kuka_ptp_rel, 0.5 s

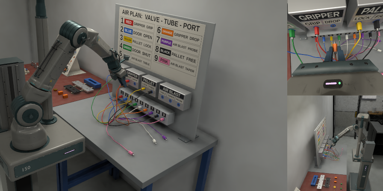R joints -81 30 28 97 -42 32 45, -41 620 1077, 2 50 -87, 100 -2 1, 15. Torso joints 573. Base. Camera 1134 -387 1686, -65 65 -40, 68 73 8

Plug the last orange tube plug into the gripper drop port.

PTP_REL {A1 -0.47, A2 4.72, A3 0.31, A4 -6.97, A5 0.34, A6 2.41, A7 -2.89}
GRIP(0.0)
